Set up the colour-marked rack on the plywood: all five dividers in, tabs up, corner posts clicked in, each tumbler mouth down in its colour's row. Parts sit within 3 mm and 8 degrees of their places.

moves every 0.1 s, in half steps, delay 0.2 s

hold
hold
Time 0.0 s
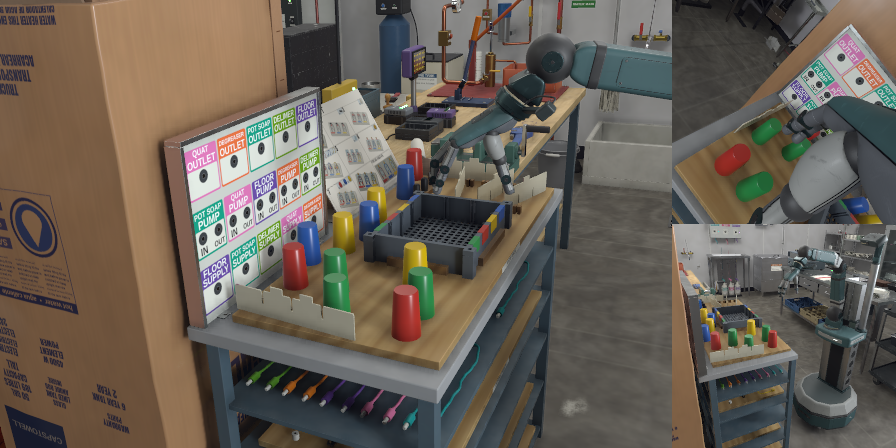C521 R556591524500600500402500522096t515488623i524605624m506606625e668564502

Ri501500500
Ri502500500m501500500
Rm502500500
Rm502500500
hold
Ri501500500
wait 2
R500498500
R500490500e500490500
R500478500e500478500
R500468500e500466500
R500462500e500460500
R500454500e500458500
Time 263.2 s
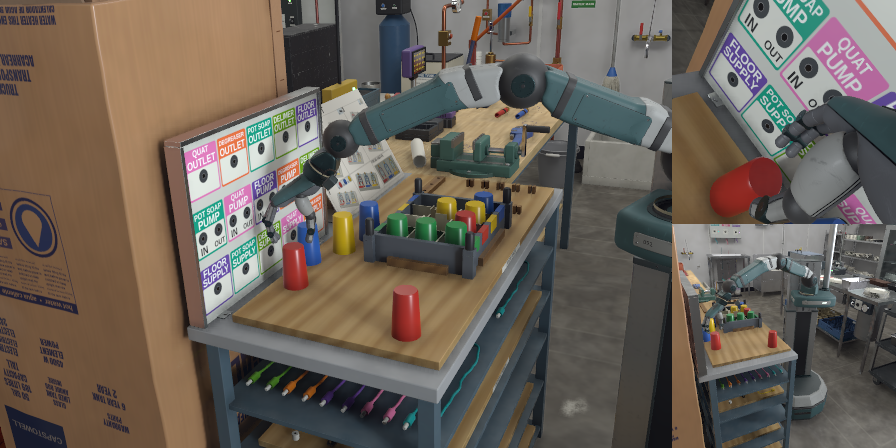C521 R473636586500600500402500520056t515511624i524583625m506583625e585557567

R500532500
R500528500
R500516500
hold
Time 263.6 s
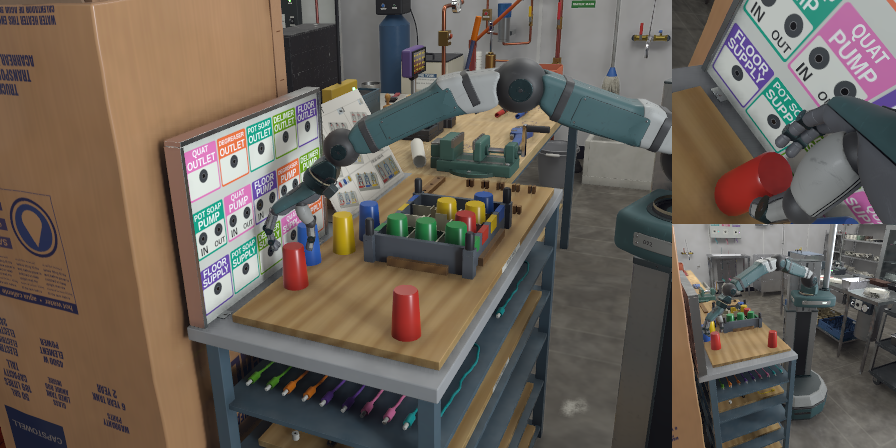C521 R473641586500600500402500520056t515511624i524583625m506583625e584559567

hold
Rt500506500i500495500m500495500
hold
Ri500495500m500495500
Rt500504500i500495500m500495500
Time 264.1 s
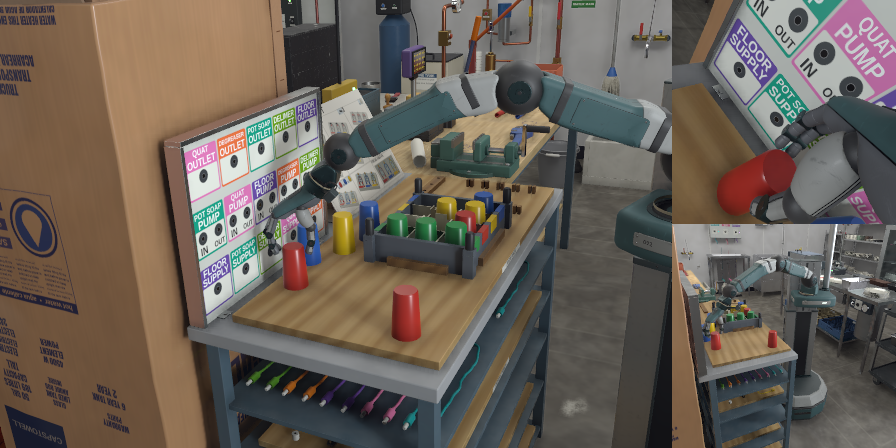C521 R473642586500600500402500520049t515515624i524579625m506579625e584560567

Rt500504500i500495500m500495500
Rt500504500i500496500m500495500
Rt500499500i500499500m500500499
Rt500504499m500498499
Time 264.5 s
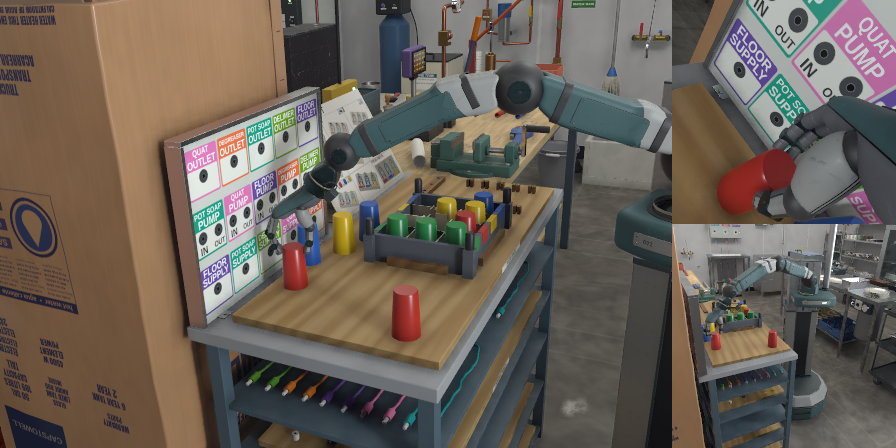C521 R473642586500600500402500520042t515518625i524574625m506575626e584560567

Rt500508499i500498500m500497499
Rt501511498i500496499m500495499
R500496500
R500472500t501510499i499495500m500494499
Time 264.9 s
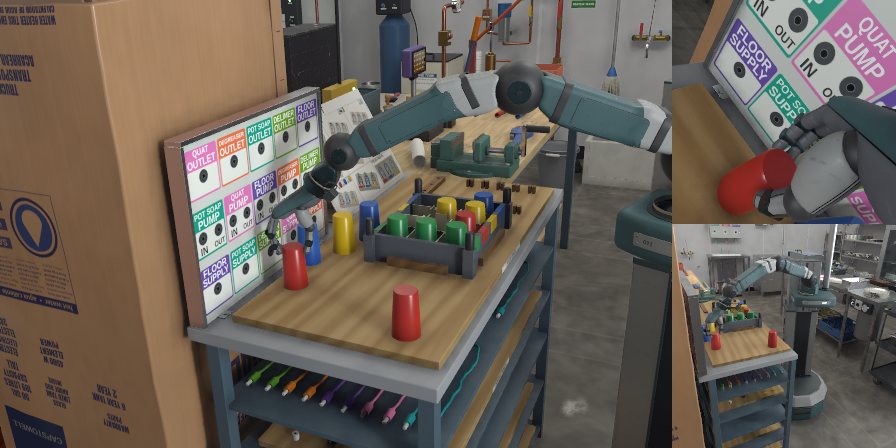C521 R473642586500600500402500520040t515519624i524574625m506575625e584560567

R504444501i499495500
R515422507500500500500
R527410513500502500500
R545414522500504500500
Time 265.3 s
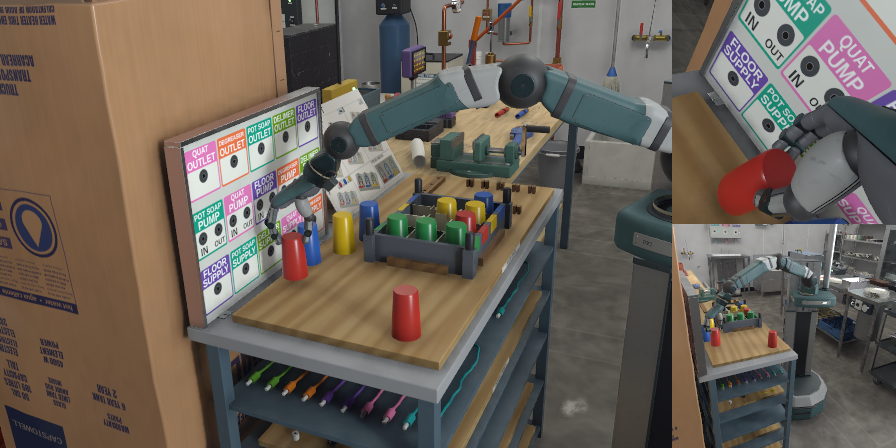C521 R475632587500600500402500521040t515519625i524574626m506574625e587554567

R561426531500506500500
R576444538500508500500
R585458543501510498500
R590472545499512497500
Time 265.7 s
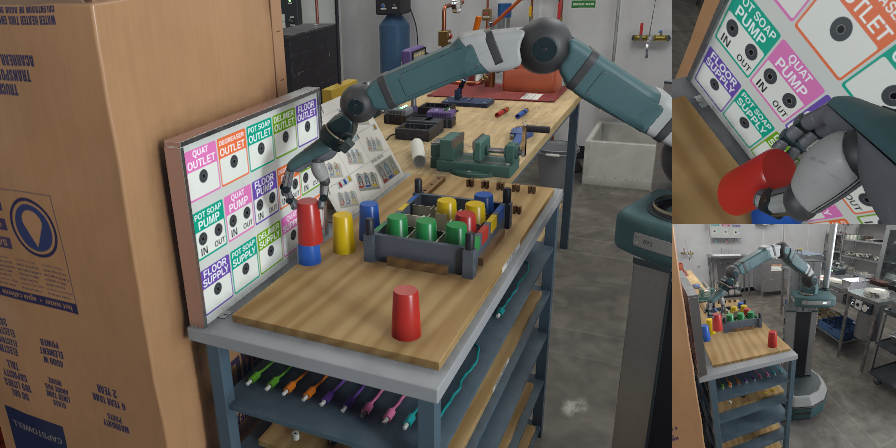C521 R487616592499600500403499525040t515519625i524574626m506574625e598537567

R590480545499512497500
R592488548501512498500
R591494550501512498500
R593498548500514500500
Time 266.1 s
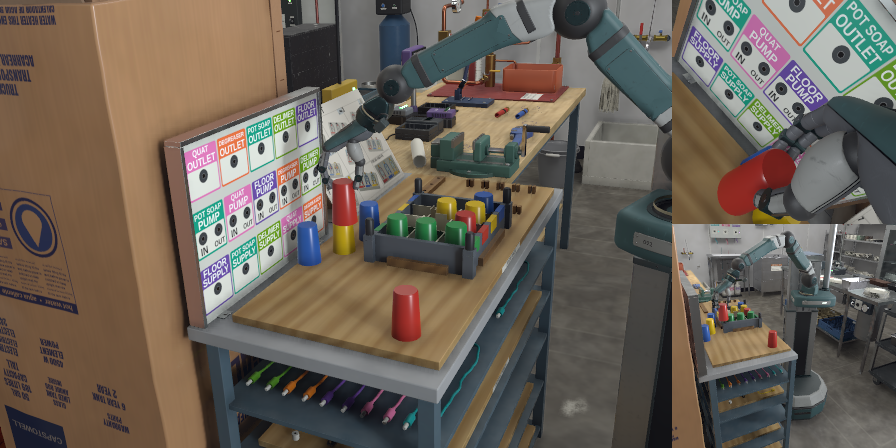C521 R506611602499600500406499533040t515519625i524574626m506574625e612524568

R593500548500514500500
R593500548501516498500
R593500550499516497500
R593504550501516498500
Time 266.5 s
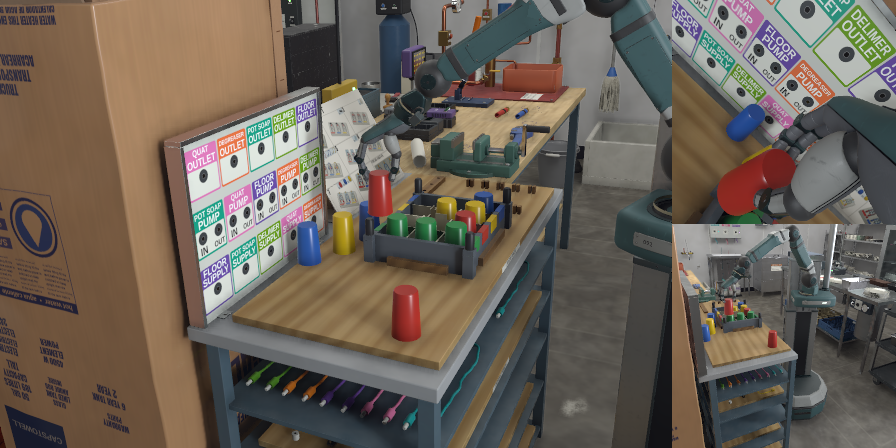C521 R527611611499600500410499543040t515519625i524574626m506574625e625517569

R593508550501516498500
R592520548501518498500
R580532544500516500500
R557544532501512498500
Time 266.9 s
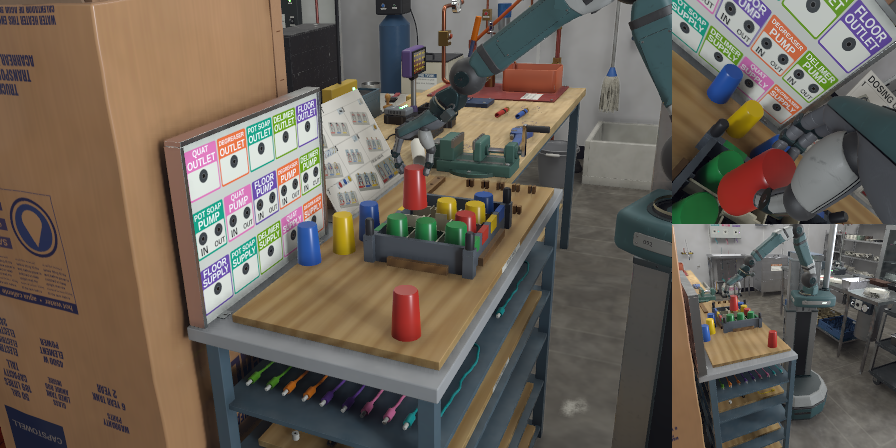C521 R546613621499600500416499554039t515519625i524574626m506574625e635513568

R532544519501506498500
R513530511
hold
hold
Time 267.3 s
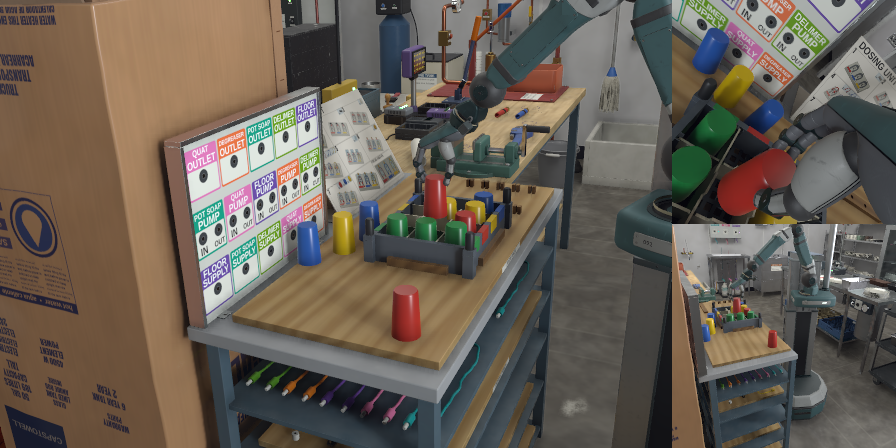C521 R554622625500600500419500559039t515519625i524574626m506574625e635513570

hold
R501526498
R501554496498502499500
R499570497
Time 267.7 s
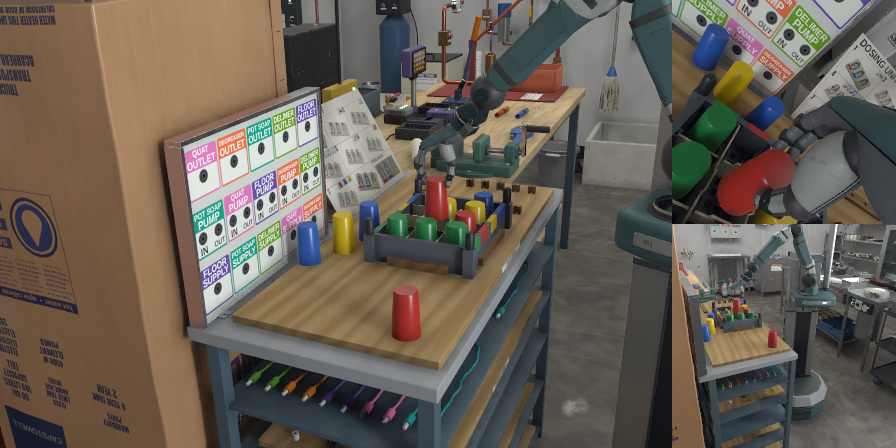C521 R555624625500600501419500559039t515519625i524574626m506574625e634514571

R500570500
R502558501
R502540501
R500520500
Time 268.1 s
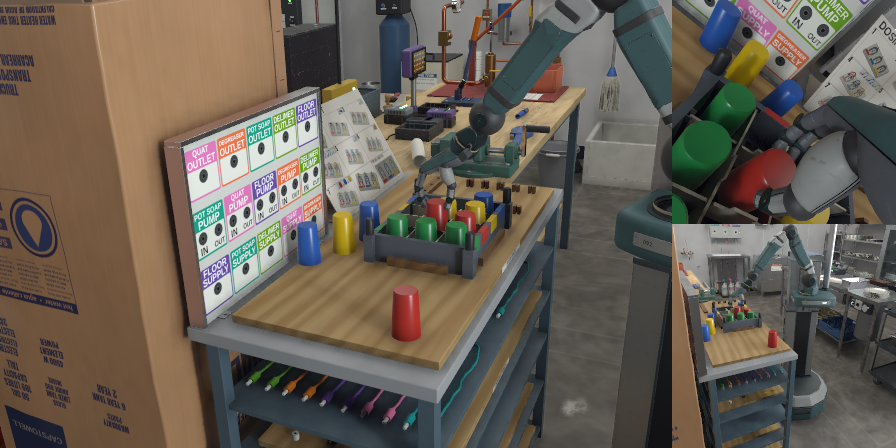C521 R555638625500600499420501560039t515519625i524574626m506574625e626518577

hold
hold
Rt500508499i500496499m500496499
Rt500503500i500499500m500499500
Rt500499500i500501500m500501500
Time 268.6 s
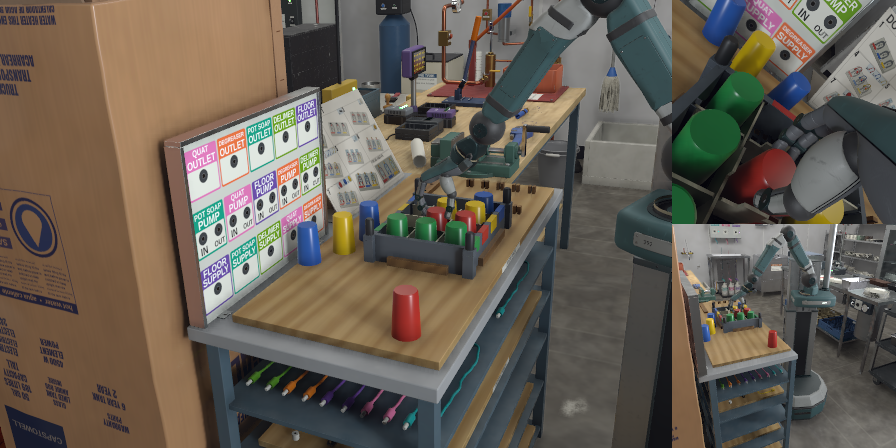C521 R555640625500600500420500560040t515519625i524574626m506574625e625520578

Rt500497500i500504500m500503500
Rt500495500i500505500m500505500
Rt500495500i500505500m500506500
Rt500497500m500503500
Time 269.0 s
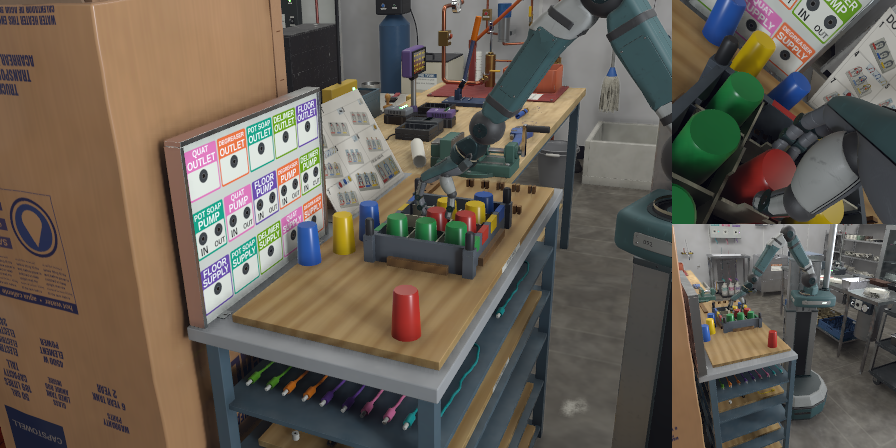C521 R555640625500600500420500560045t515517625i524576626m506576626e625520578

hold
R500496500
R500476500
R495454503t500498500i500503500m500503500
